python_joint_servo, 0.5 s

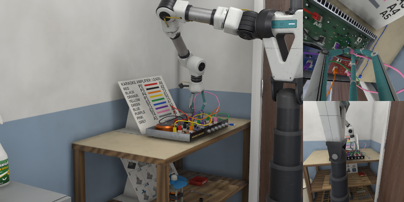R joints 116 52 114 115 -67 -29 -15, -68 -626 912, -21 -22 -95, -94 -21 26, 4, tips 0 -18 199, 4 1 200, -3 1 200. Torso joints 496. Base. Camera 1673 1065 1345, -64 -76 -15, -76 64 0
arm.servo_j([2.022, 0.909, 1.987, 1.999, -1.172, -0.510, -0.254])
arm.gripper.move(0.004)
arm.move_thumb(0.000, -0.018, 0.199)
arm.move_index(0.004, 0.001, 0.200)
arm.move_middle(-0.003, 0.001, 0.200)
torso.move(0.496)
base.move(0.000, 0.000, 0.000)

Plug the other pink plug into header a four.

arm.servo_j([2.004, 0.917, 2.000, 2.009, -1.137, -0.523, -0.290])
arm.gripper.move(0.013)
arm.move_thumb(0.000, -0.006, 0.196)
arm.move_index(-0.013, -0.008, 0.192)
arm.move_middle(0.015, -0.009, 0.191)
